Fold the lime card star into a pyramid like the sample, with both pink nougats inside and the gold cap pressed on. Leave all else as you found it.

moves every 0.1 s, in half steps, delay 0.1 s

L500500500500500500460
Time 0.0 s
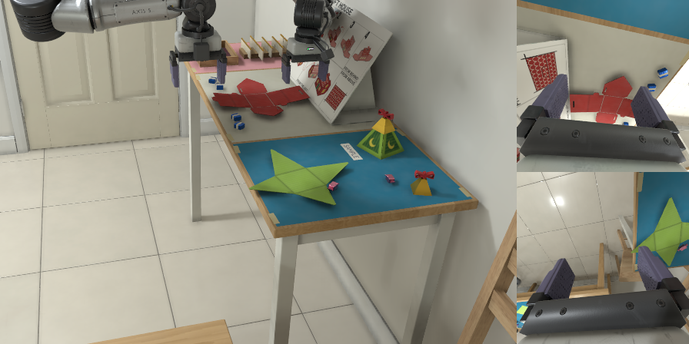C531 R468631563500600500596500528094e387590555 L535652627500600500404500472094e547626705

R483494493506508502500 L507500483500500500460e519492482
R455486479514522505500 L518498455500502500460e545476455
R428478464523534504500 L532496424e562464429
R406472455529542504500 L542496407500502500460e566458412
R398468453534546503500 L546496402500502500460e556460408
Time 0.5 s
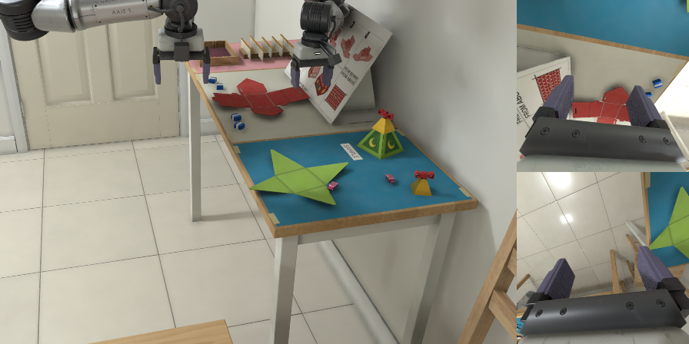C531 R457627558499599513600500509094e379590555 L540652616500600500404500473074e556622696

R398466453534548503500 L550496403500502500460e530480412
R401466453534548501500 L557496404499502502463
R399468451534548498500 L559496405499504502500
R402468451535546496500 L562496408
R403466450534546495500 L563498409498502499500
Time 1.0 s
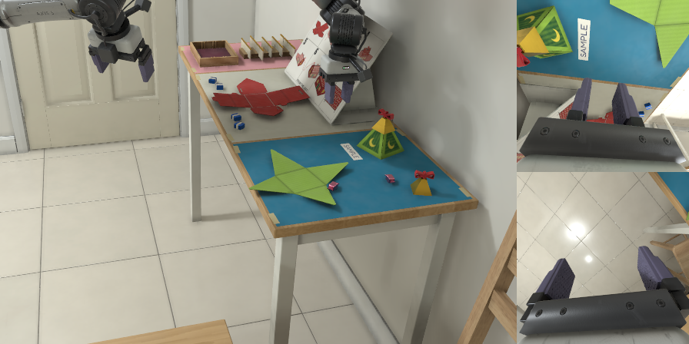C531 R429618545511590542594504465094e353589558 L555651589499600501403500475029e563617672

R412468455529542494500 L565498411498502499500
R424472460525536493500 L568498413
R450482472518524495500 L573498417498504499500
R480494490508510497500 L576496420
R497500500 L572496427
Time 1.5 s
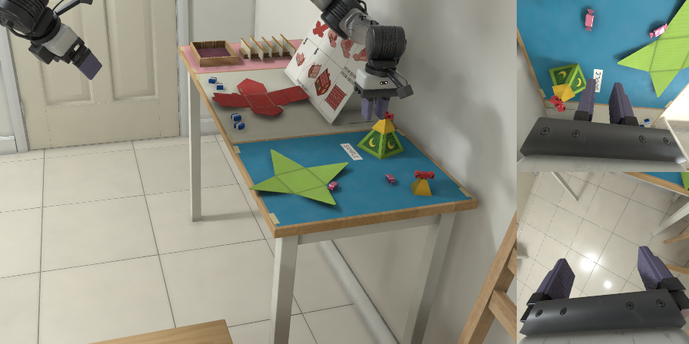C531 R410611535532577555579511439094e336586564 L574650566499600500403499477023e561613648

L562498435501502498500
R501500498499500502500 L538502456
L513502482498502499500
hold
hold
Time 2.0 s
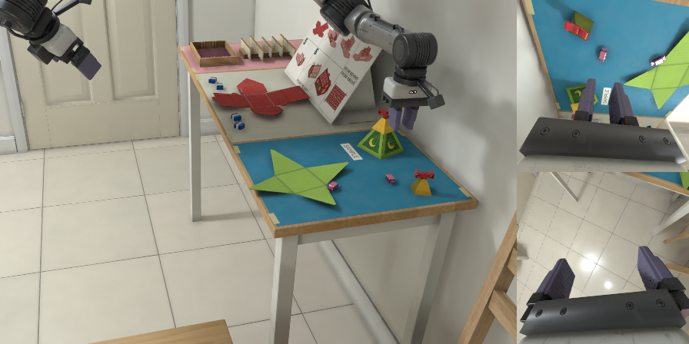C531 R410611535532577555579511439094e335586564 L585649554500600500402500478023e558604631

R500500500
L500500497e506492500
Le516480503
Le522472506
Le523470507
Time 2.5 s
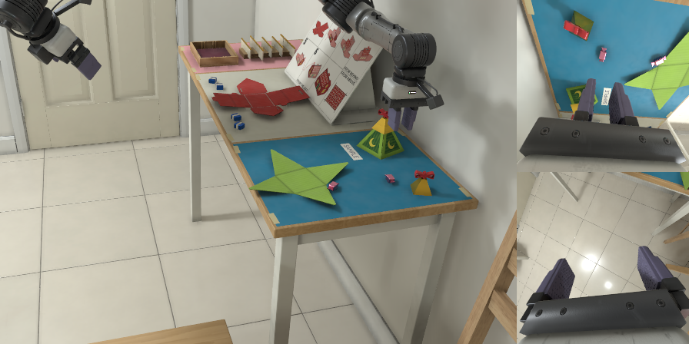C531 R410611535532577555579511439094e335586564 L585649554500600500402500479023e560603632

Le522468506
Le520468502
Le517468502
Le516468500
Le514466499
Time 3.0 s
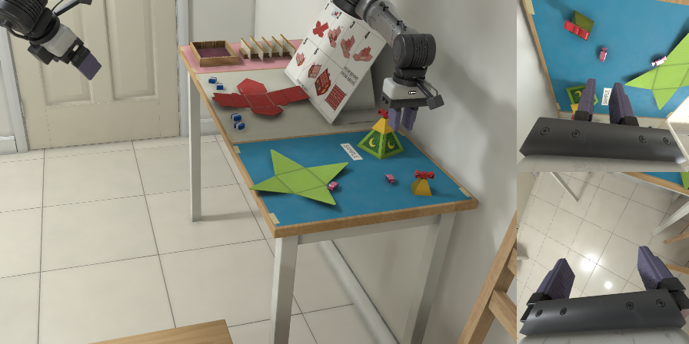C531 R410611535532577555579511439094e335586564 L585649554500600500402500479023e565594633

Le514466496
Le511468496
Le510468495
Le508466494
hold
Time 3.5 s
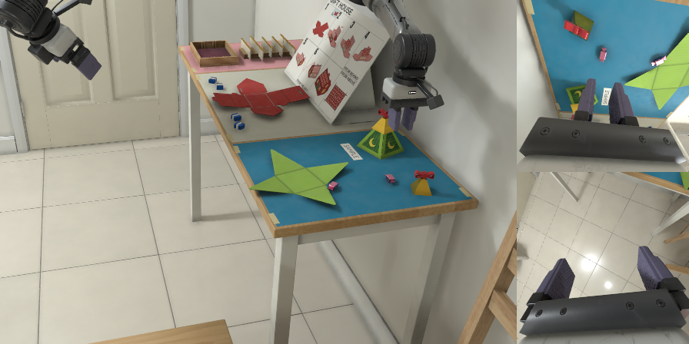C531 R410611535532577555579511439094e335586564 L585650554500600500402500478023e568585632

hold
hold
R500502500 L500502500
R500510500e497506500 L500510500e501502498
R500524500e497520500 L500524500e501518498
R499538502e500536500 L500538500e498536499
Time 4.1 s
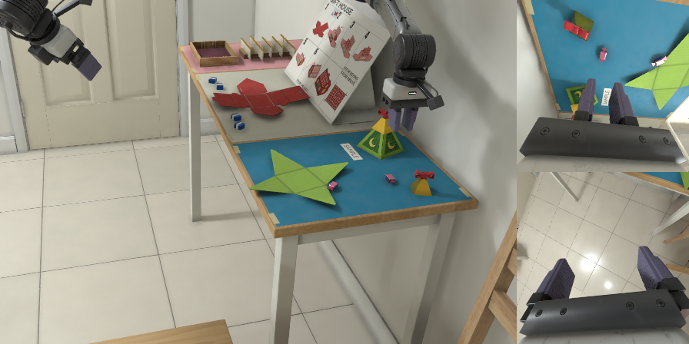C531 R410612535532577555579510439094e335587564 L585650554500600500402500479023e569583631

R500548500e499542502 L499550502e497544497
R500548500e500542500 L500548500e498544499
R500544500e500542500 L500544500e498542499
R500536500e500538500 L500536500e500538500
R500534500e500536500 L500534500e500536500
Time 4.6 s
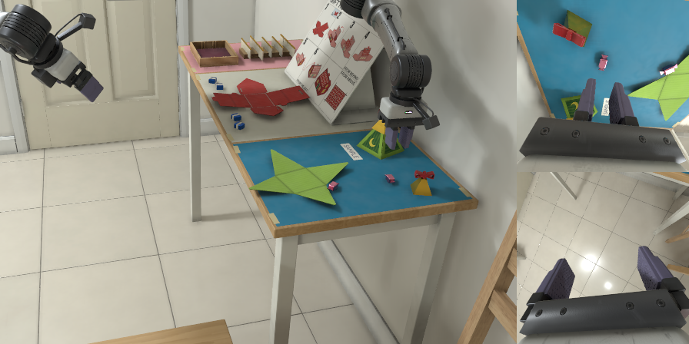C531 R410624535532577555579511439094e335598564 L585663554500600500402500479023e569594631

R500534500e500536500 L500532500e500534500
R500534500e500534500 L500534500e500534500
R500534500e500534500 L500534500e500534500
R500532500e498534499 L500532500e500534500
R500522500e500530497 L500522500e504530501
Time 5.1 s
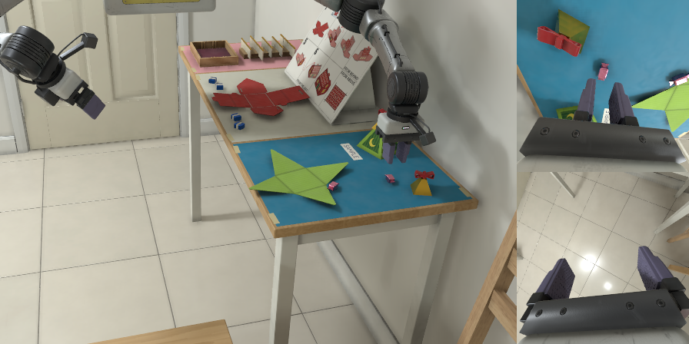C531 R410633535532577555579511439094e335607564 L585672554500600500402500479023e569604631

hold
hold
R501500498
hold
hold
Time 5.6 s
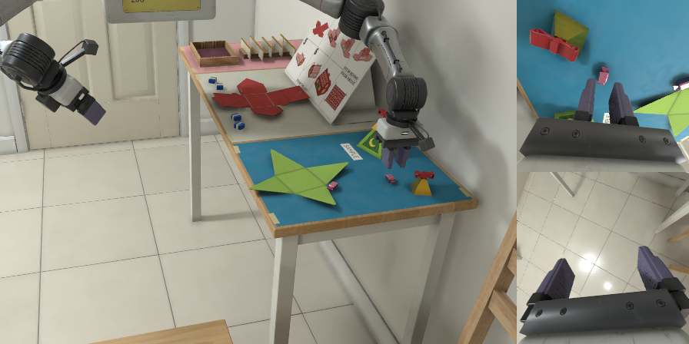C531 R410636535532577555579510439094e335611564 L586675554500600500402500479023e569607631

L499532502500504500500
L499560502500508500500
L497556500502506501500
L500536500
L501516498
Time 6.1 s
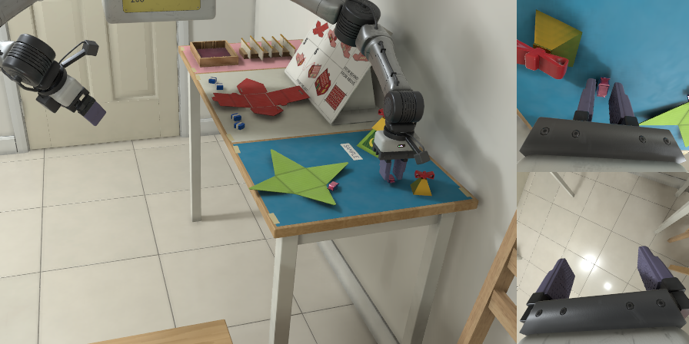C531 R410636535532577555579511439094e335611564 L585684554500600500402500482023e566612629

L502506501
hold
L500500500500500500497
L500500500500500500496
hold
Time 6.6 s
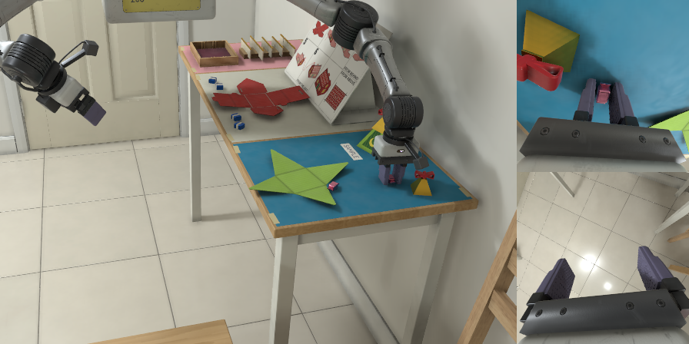C531 R410636535532577555579511439094e335611564 L585686554500600500402500482023e565613629

L500500500
L500500500500500500497
hold
L500500500500500500497
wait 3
L486472498498504499500
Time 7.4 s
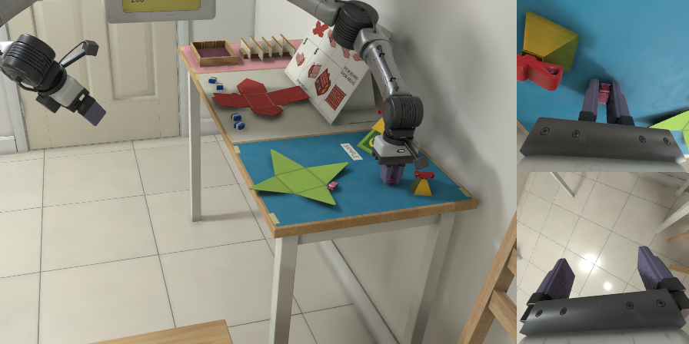C531 R410636535532577555579511439094e335611564 L585686554500600500402500482016e566613629

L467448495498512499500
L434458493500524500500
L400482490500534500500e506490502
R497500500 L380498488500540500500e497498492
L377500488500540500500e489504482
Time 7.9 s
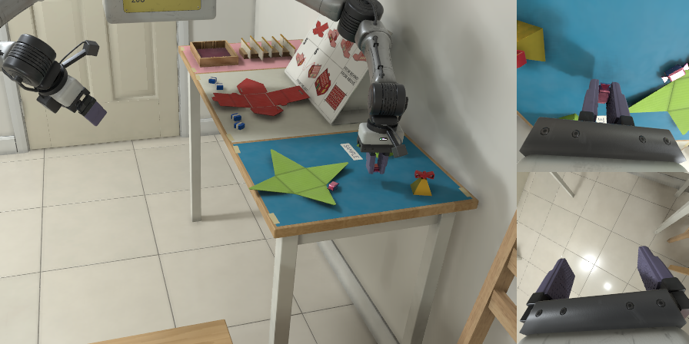C531 R410636535532577555579511439094e335611564 L572678553501600500400501499016e569609632

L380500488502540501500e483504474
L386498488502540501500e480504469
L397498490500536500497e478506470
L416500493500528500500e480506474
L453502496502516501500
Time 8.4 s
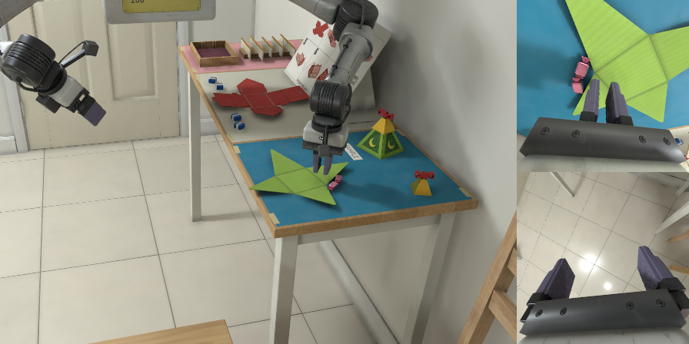C531 R410636535532577555579511439094e335611564 L543678550501600500405501533014e564610625

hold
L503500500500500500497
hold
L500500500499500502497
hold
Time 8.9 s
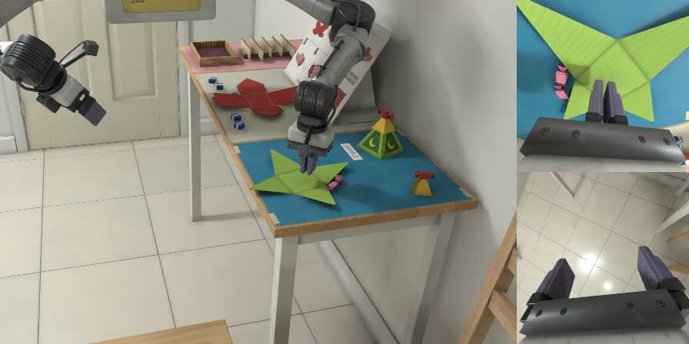C531 R410636535532577555579511439094e335611564 L534678549501600500409501542005e562611623

hold
L514494491500488500524
L529490483500476500500
L552488487500472500500
L572488497500474500500
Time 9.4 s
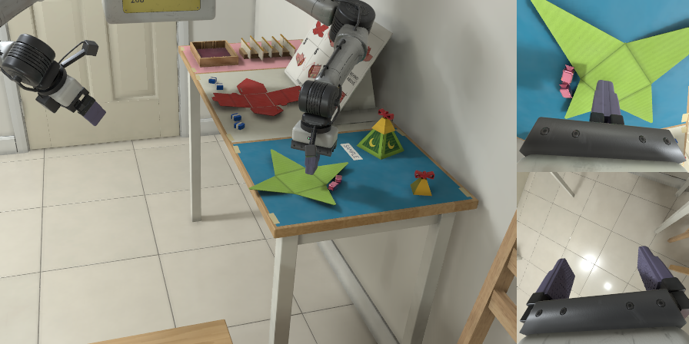C531 R410636535532577555579511439094e335611564 L537677547500600499406500534000e562611623

L575490505500480500500
L561494506500486500500
L533498505500492500500
hold
hold
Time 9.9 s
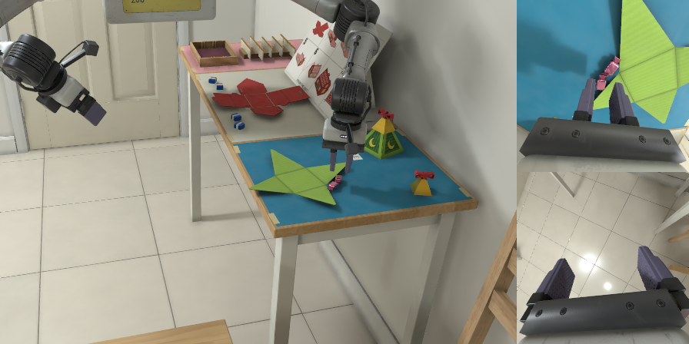C531 R410636535532577555579510439094e335611564 L553675548500600500402500518024e565609626

hold
L498530496501502498500
L497556495
L494556498
L498536499
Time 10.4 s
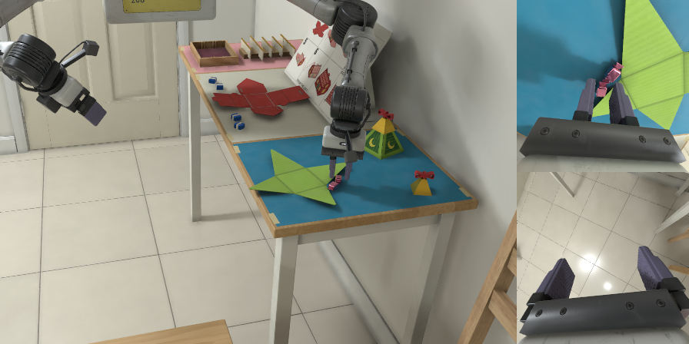C531 R410636535532577555579511439094e335611564 L553681547500600500402500518024e563612625

L503522500
L500522503501500498497
Le497500495
hold
hold
